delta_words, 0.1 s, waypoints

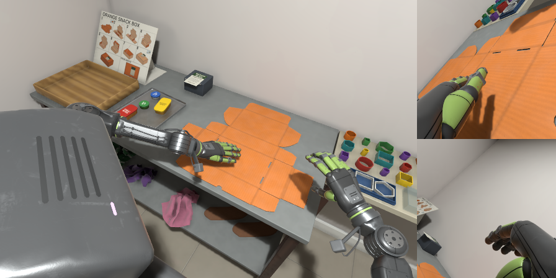R 333 531 407, -24 53 81, -28 -84 47, 86, tips 15 -3 124, 21 99 125, 4 97 125, -12 98 122, -28 98 105. L 72 714 570, 19 98 9, -88 21 -42, 28, tips 55 -104 74, 26 -140 102, 5 -154 102, -17 -145 97, -39 -121 88. Base. Camera 1564, 4 70 71, 100 -6 0

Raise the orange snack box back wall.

R right 2 down 39 away 45 tipaway 11 ccw 9 tipright 2 close 2t500502500i500498500m500499500r500499500l501497502 L right 1 down 7 away 2 ccw 1 open 1t501501500i500497496m500500500r500500500l500498497 B500500500
